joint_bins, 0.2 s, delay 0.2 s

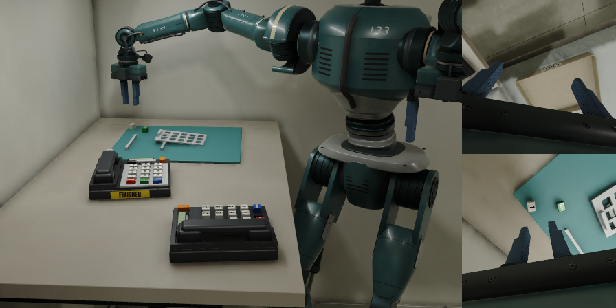R joints 61 111 -85 62 -70 77 117, 142 -761 109, -1 1 -100, -21 98 1, 30. L joints 123 66 -109 112 106 -96 45, 397 310 238, 0 0 -100, 0 100 0, 110. Torso joints 413. Base. Camera 1300 541 497, -75 -58 -32, -61 79 1

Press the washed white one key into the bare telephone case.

128 122 115 121 137 120 128 70 128 128 128 128 128 128 128 255 128 128 128 128
